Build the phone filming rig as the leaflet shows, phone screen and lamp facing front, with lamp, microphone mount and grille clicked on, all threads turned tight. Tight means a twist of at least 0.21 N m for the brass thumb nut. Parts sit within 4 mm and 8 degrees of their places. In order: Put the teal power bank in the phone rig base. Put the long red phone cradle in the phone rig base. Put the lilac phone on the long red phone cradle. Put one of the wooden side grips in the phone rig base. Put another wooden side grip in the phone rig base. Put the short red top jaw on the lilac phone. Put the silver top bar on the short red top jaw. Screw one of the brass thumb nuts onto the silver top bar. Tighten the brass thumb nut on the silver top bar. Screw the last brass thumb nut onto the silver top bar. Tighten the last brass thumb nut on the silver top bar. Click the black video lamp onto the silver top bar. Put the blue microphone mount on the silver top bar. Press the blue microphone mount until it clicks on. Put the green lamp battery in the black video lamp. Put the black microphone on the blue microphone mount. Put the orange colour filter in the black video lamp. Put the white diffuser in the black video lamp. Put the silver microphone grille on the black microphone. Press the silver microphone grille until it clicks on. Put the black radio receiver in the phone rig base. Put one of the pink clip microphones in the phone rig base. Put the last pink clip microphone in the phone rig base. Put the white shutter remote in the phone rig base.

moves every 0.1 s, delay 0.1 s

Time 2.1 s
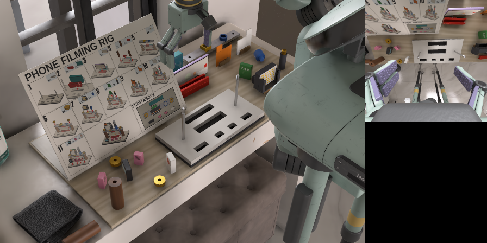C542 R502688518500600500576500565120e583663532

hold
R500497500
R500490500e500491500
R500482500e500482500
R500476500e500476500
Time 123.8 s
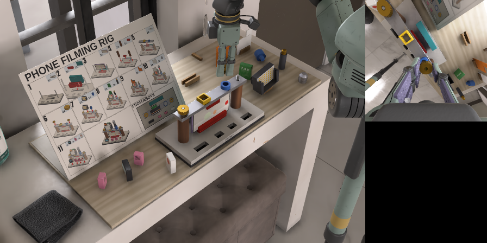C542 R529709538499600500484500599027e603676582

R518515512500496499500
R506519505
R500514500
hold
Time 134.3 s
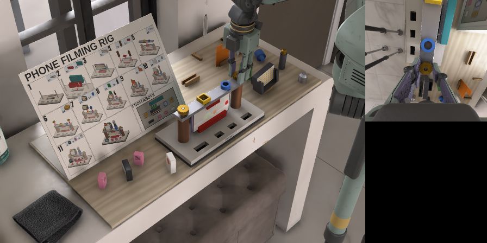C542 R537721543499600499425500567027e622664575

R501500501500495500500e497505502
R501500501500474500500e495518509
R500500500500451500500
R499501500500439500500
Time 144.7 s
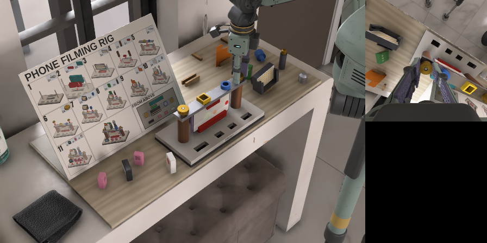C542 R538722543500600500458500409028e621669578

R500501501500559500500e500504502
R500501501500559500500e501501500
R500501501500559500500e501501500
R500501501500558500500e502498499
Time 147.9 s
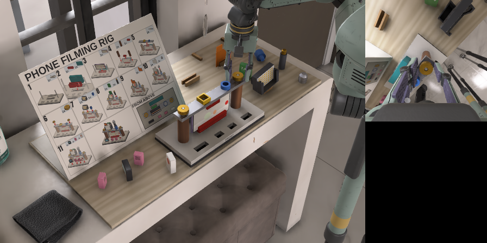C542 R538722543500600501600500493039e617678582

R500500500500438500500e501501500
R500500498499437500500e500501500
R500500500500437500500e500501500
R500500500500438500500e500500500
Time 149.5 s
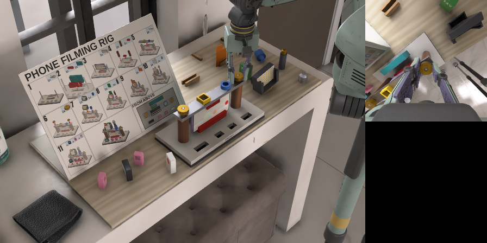C542 R538722543500600500600500499027e621669578

R500500500500561500500e500497499
R500500500500561500500e500498499
R500500500500561500500e500501500
R500500500500561500500e500500500
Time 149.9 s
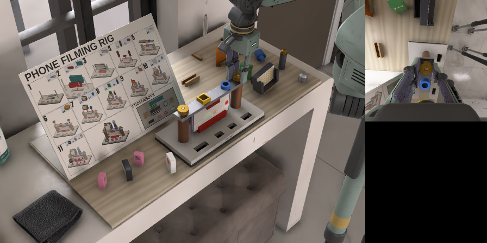C542 R538722543500600500565500424027e621669578

R499500500500562500500e500499500
R499500500500560500500e499503502
R499500501500561500500e501498499
R499500501500561500500e501498499
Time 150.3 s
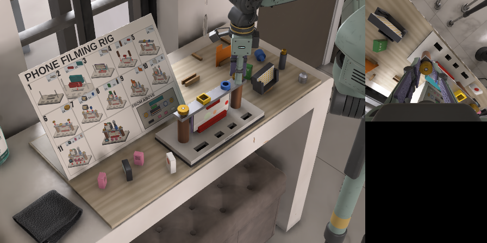C542 R538722543500600500484500401027e621669578

R499500501500561500500e500500500
R499500501500562500500e501500500
R499500501500559500500e499502501
R500500501500540500500
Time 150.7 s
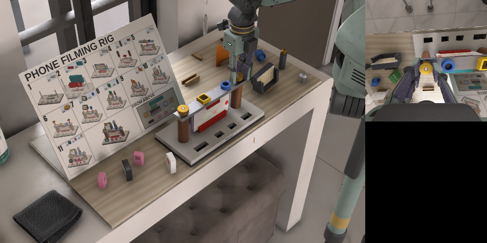C542 R538722543500600500422500438027e621669578

R500500500500517500490
hold
hold
hold
hold
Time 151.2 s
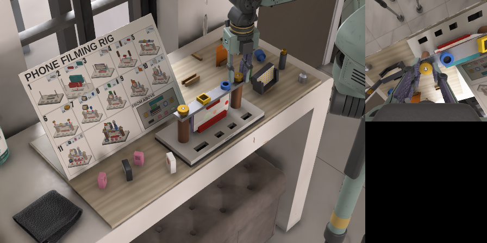C542 R538722543500600499405500468027e621669578

R500500501500520500500e502498499
R500500501500540500500e502500500
R501500501500549500500e500505502
R501500500500550500500e500499499
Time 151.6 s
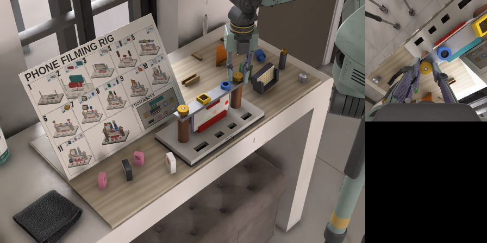C542 R538722544500600499400500502028e621669578

R500500499500551500500
R499500500500548500500
R500500500500532500500e504484491
hold
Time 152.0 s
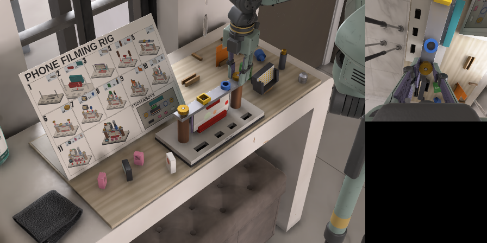C542 R538722543500600499422500562028e622664576

R500500500500503500500
hold
R500500500500501500513
hold
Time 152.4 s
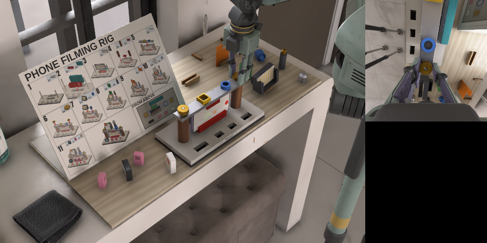C542 R538722543500600500425500566027e623663575

hold
hold
hold
hold
R501490501500495500500
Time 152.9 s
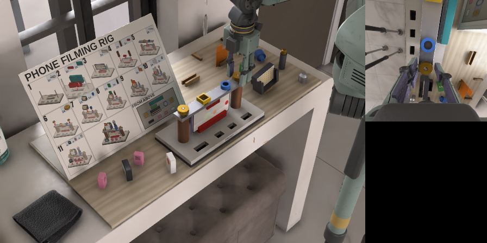C542 R538722543500600500425500567040e623663575

R503481503500490500500
R505482506500482500497
R507490508500475500500
R508495509500470500500
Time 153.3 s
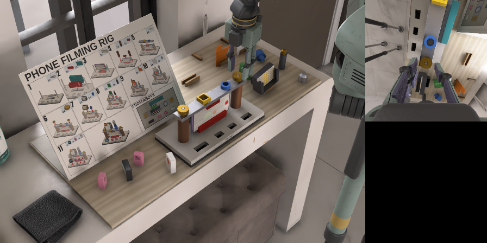C542 R539717545500600500417500556040e624664575

R509496509500469500500e504523509
R509498510500468500500e504525509
R509499510501467500500e504521506
R510500510501467499500e509507500
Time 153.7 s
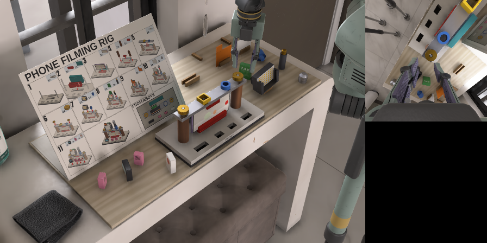C542 R542715548499600499401499515037e626673578

R510500510501466499500e511503498
R510500511500466500500e514498495
R509501511500466500500e516495493
R509501510500466500500e514497494
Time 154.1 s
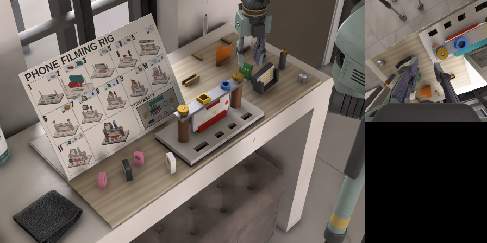C542 R546715553500600500405500468037e631675578

R509502510500465500500e513498494
R510502511500465500500e513501495
R510501511500465500500e513501495
R510501510500466500500e511503496
